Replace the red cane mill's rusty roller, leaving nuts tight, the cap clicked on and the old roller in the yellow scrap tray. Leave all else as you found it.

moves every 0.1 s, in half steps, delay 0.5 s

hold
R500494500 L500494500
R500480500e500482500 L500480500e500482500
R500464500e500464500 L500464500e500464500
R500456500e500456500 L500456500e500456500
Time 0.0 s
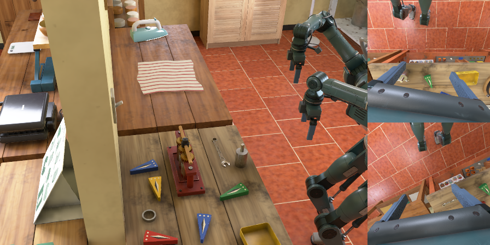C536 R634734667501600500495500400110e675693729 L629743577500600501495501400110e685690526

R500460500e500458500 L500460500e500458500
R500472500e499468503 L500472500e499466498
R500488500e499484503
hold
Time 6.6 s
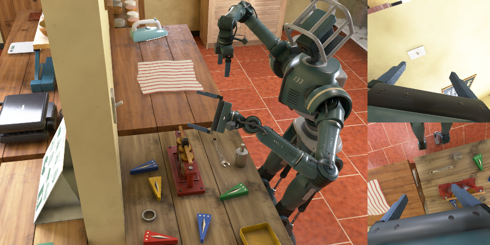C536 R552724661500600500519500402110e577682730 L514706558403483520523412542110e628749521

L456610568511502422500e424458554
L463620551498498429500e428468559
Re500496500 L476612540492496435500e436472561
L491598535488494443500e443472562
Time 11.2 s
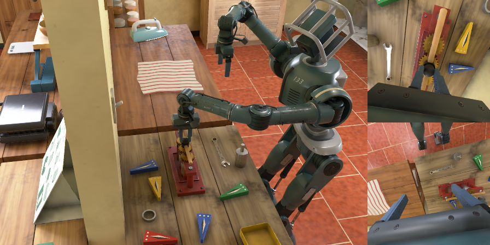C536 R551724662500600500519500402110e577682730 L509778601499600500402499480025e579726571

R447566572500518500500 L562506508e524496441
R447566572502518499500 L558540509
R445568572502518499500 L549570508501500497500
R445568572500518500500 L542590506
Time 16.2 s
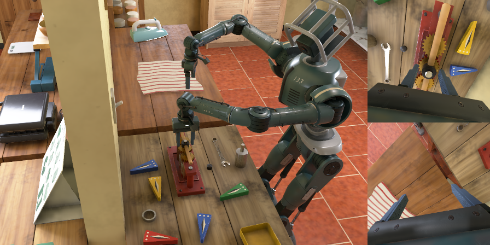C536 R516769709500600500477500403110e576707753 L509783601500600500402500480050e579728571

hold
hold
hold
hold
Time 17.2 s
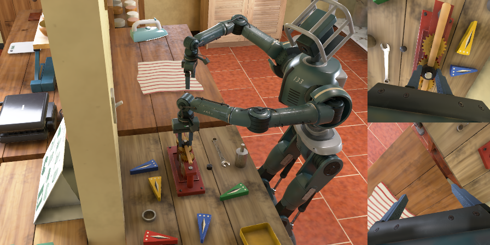C536 R516769709500600500477500403110e576707753 L509783600500600500402500480033e579728571

L529512564e498498507
L529548564e499520503
L529572564e498532505
L529580564
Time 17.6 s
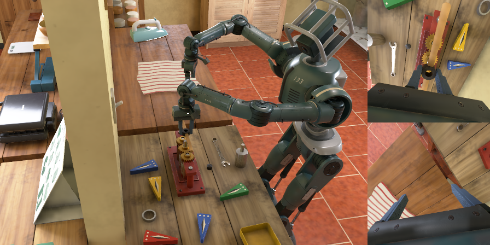C536 R516769709500600500477500403110e576707753 L510766603499600500402499480033e579722572

L531582563
L529584564
L526588556
L522592551
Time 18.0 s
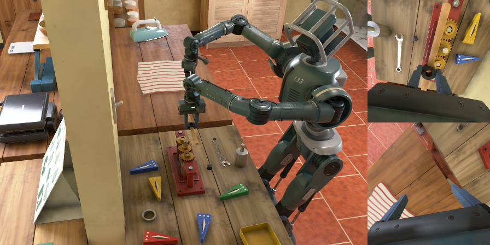C536 R516769709500600500477500403110e576707753 L516771617500600500402500480033e578721574

L522594550
L523592547e500544536
L517582536e506536528
L513570525
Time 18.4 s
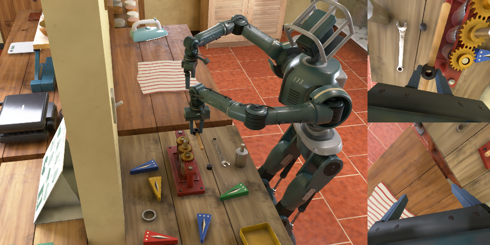C536 R516769709500600500477500403110e576708753 L523790630500600499402500480033e577730578

L506550511
L501530504
L497514499
hold
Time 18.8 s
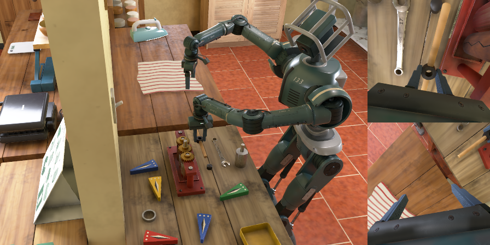C536 R516769709500600500477500403110e576708753 L527810640500600499402500480033e577741585

hold
hold
L500500500
hold
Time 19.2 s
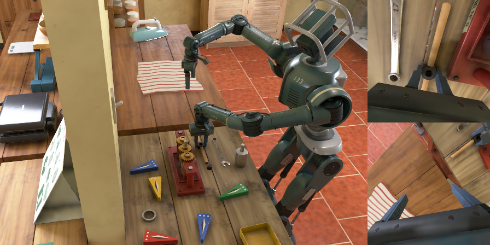C536 R516769709500600500477500403110e576708753 L528819643500600500402500480033e578747589

hold
hold
L500500500500500500517
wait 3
L500492500
L499472498
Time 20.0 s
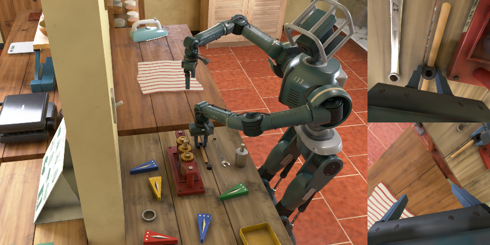C536 R516769709500600500477500403110e576708753 L528819643500600500402500480033e578747589

L497446491
L493426475
L489414462500500500495
L486410454e499448460
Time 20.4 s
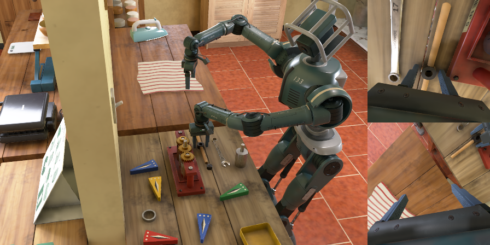C536 R516769709500600500477500403110e576708753 L528819643500600500402500480050e578747589

L485410452
L487416452
L485424446
L479432433
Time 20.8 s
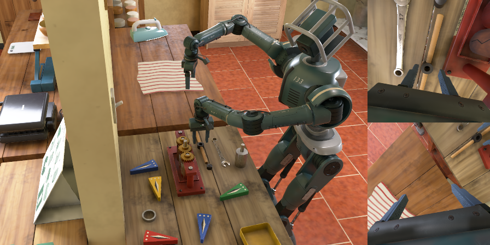C536 R516769709500600500477500403110e576708753 L528809640500600500402500480050e577742585

L477442421
L476448419
L475460418e512472468
L475478411
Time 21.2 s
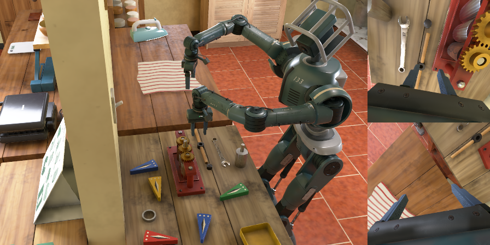C536 R516769709500600500477500403110e576708753 L525790630500600500402500480045e577732577

L473498406
L474512407
L477526421
L485544444
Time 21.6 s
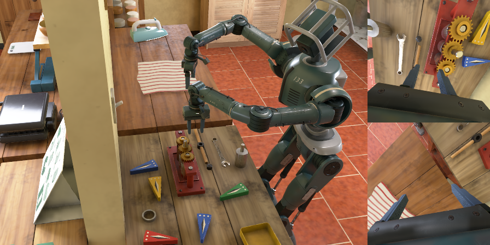C536 R516769709500600500477500403110e576708753 L520776614500600500402500480045e579726568

L491554467
L495548487
L499534498
L500516500
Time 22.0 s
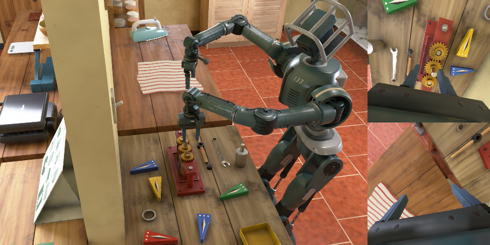C536 R516769709500600500477500403110e576708753 L515775595500600500402500480045e582724562

hold
hold
L500500500500500500460
L500500500500500500460
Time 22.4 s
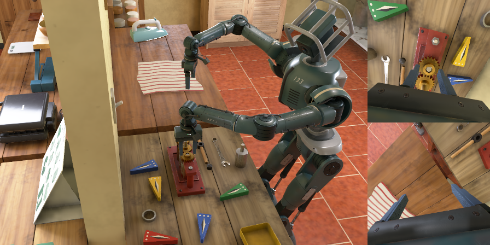C536 R516769709500600500477500403110e576708753 L512784587500600500402500480045e582730560

L500500500500500500460
L501500502500500500464
hold
hold
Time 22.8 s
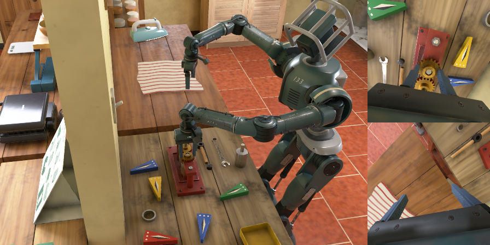C536 R516769709500600500477500403110e576708753 L512786587500600500402500480045e582731560

L500500500
hold
hold
L500470500
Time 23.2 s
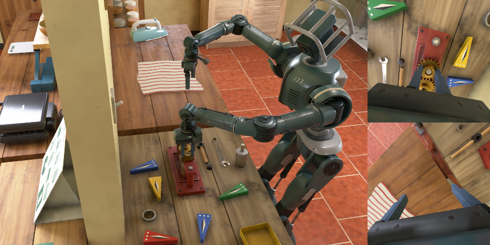C536 R516769709500600500477500403110e576708753 L512787587500600500402500480029e582731560

L504442499
L519430493e513462476
L539440484e525464455
L555472474e539484435
L566512470e545504429
L570550471
L568572472
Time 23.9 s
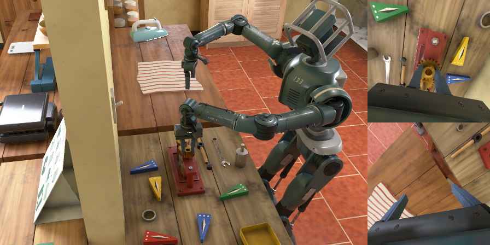C536 R516769709500600500477500403110e576708753 L513779587500600500402500480029e583728560

L559584475
L550588478
L541596484
L533600486e520538484
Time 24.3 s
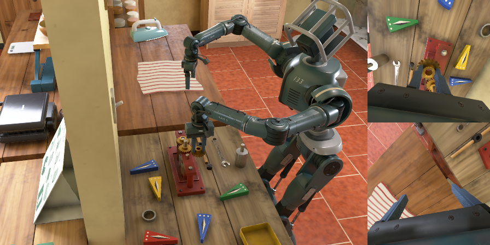C536 R516769709500600500477500403110e576708753 L525776581499600500402499480029e590724547

L526594489e516532490
L518578491
L511556496
L504534499
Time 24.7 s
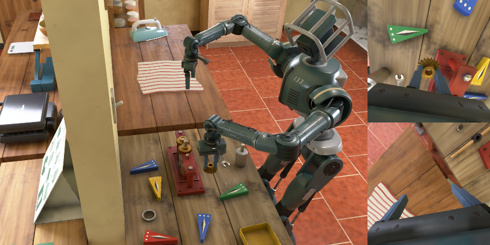C536 R516769709500600500477500403110e576708753 L537795576500600500402500480029e599733536

L500514500
hold
hold
L500500500
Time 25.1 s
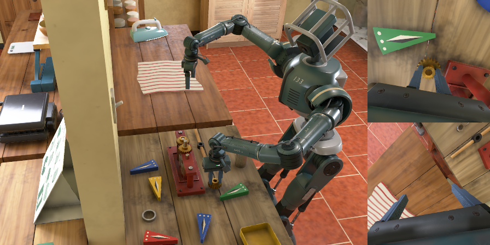C536 R516769709500600500477500403110e576707753 L542814574500600500402500480029e603740534

hold
hold
hold
L500498500
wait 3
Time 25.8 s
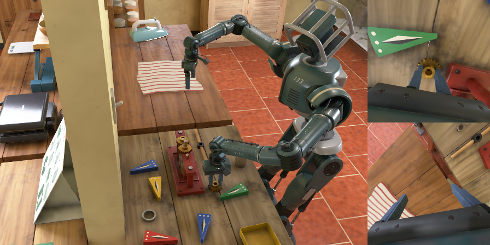C536 R516769709500600500477500403110e576708753 L542817573500600500402500480029e603742534

L500498500500500500515
L500500500
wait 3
L500486500
L500466500
L490442508
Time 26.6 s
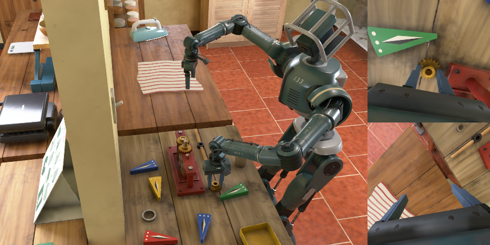C536 R516769709500600500477500403110e576707753 L542817573500600500402500480043e603742534

L476426521
L464416530
L461414533
L456418537e462460537
